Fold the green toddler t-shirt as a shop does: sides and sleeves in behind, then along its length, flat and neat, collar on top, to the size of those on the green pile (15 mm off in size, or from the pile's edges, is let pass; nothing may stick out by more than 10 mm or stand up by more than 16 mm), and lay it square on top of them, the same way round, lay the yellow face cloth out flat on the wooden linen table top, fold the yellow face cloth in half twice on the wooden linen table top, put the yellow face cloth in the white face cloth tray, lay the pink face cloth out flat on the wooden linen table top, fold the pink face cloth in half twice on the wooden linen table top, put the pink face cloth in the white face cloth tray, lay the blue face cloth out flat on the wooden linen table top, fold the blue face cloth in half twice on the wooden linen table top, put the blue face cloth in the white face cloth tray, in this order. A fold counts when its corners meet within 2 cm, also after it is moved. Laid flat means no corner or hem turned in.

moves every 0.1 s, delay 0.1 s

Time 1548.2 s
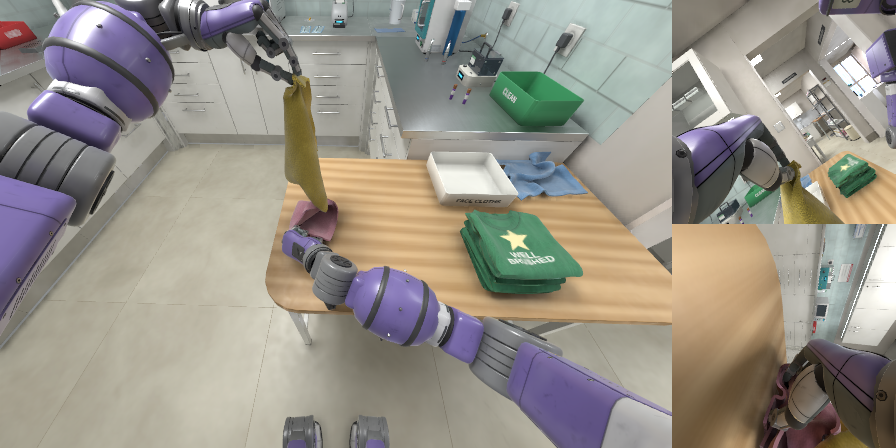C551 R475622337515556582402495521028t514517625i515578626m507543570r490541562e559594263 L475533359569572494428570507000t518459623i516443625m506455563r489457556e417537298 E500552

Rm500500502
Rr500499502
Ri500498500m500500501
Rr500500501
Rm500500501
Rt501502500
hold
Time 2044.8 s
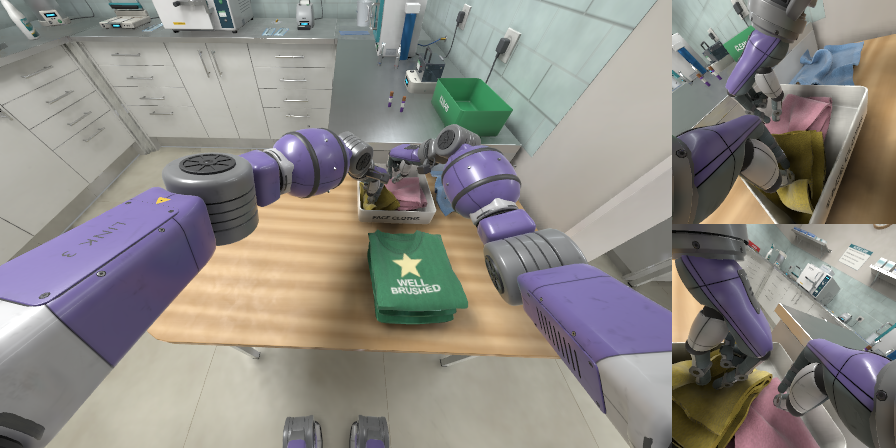C551 R538611385491599513443484581000t515537624i516556625m506544574r490540566e563570288 L522618368504599491443495418000t515463624i516444625m506456575r490460566e457549301 E500552

L500500500
Lt499499500
hold
Li499499500
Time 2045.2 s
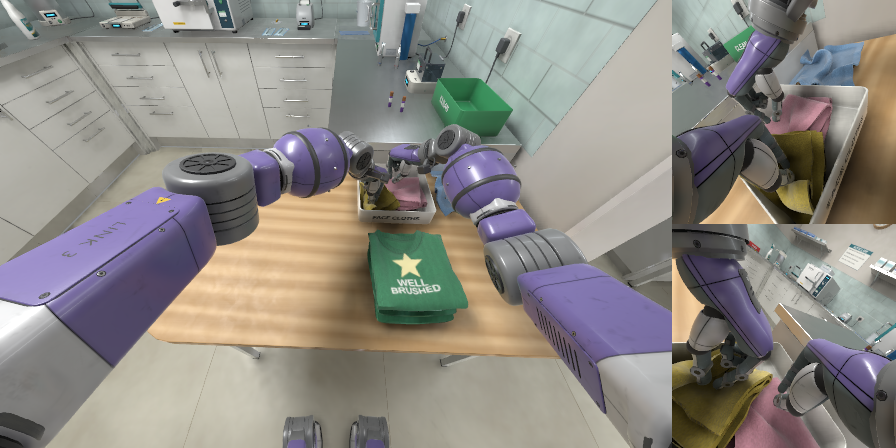C551 R538611385491599513443484581000t515537624i516556625m506544574r490540566e563570288 L522617368504599491443494418000t515463624i516444625m506456575r490460566e457548301 E500552

Li500499500
hold
L499501500
R500502500
R500503500
R500503500
R500503501 Lt500501500
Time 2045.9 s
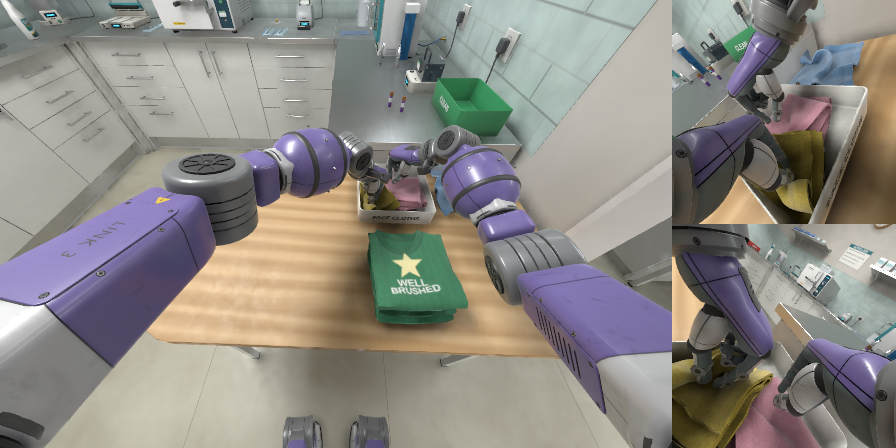C551 R538612385491599513443484581000t515537624i516556625m506544574r490540566e563571288 L522617368504599491443494418000t515462624i516444625m506456575r490460566e457549301 E500552

R500503500
R500503500 Li499499500
R500503500
R500504500
